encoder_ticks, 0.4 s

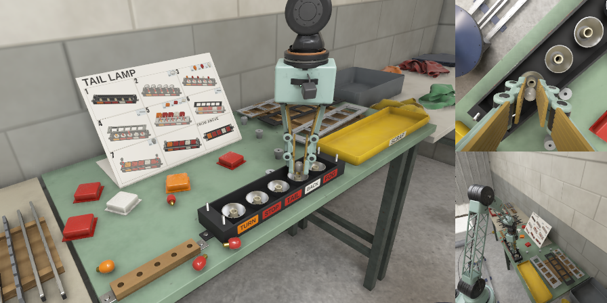R joints 5 22 129 0 29 87, 580 -52 62, 0 0 -100, 100 -4 0, 20. Torso joints 25. Base. Camera 606 619 444, 19 -86 -46, -98 -19 -5
2109,2295,3515,2044,2382,3042,20,25,0,0,2048

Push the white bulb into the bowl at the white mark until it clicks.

2091,2282,3507,2035,2403,3067,12,25,0,0,2048
